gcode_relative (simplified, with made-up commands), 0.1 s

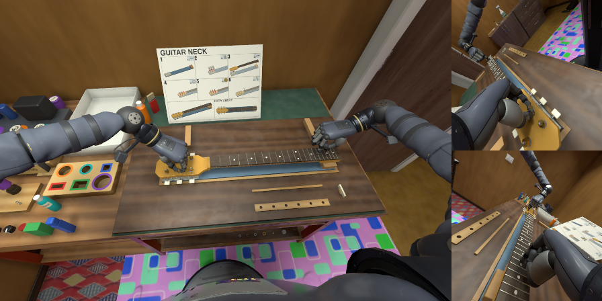R 469 -396 931, -6 33 -94, 9 94 33, 0, tips 21 44 80, 19 40 121, 6 43 75, -10 40 66, -22 39 60. L 478 94 922, 0 0 -100, 38 93 0, 1, tips 16 -35 124, 16 -57 125, 6 -45 63, -10 -43 56, -22 -42 51. Base. Head -9 54. Camera 121 -10 1492, 58 -9 -81, -16 -99 0

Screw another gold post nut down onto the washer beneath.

T1 G91 G1 X0.0 Y0.0 Z0.0 A0.0 B0.0 C0.0 S0.2
T2 G91 G1 X-0.4 Y-0.2 Z-0.1 A0.2 B-0.4 C-10.5 S0.0
